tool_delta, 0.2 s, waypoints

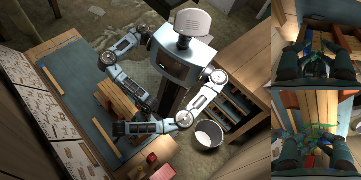R 84 1205 474, -17 98 -6, 85 18 50, 13, tips 18 -18 131, 19 11 131, -19 9 128, -19 -8 127. L 33 1212 429, 27 91 31, -75 0 66, 26, tips 19 21 131, 19 -21 131, -19 -8 128, -19 9 128. Base. Camera 1414, 4 87 50, 100 -5 0

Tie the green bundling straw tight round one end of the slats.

R502500502497489502500t500500500i500500500m500487493r500513493 L500500500500500500499t500500500i500500500m500513493r500487493
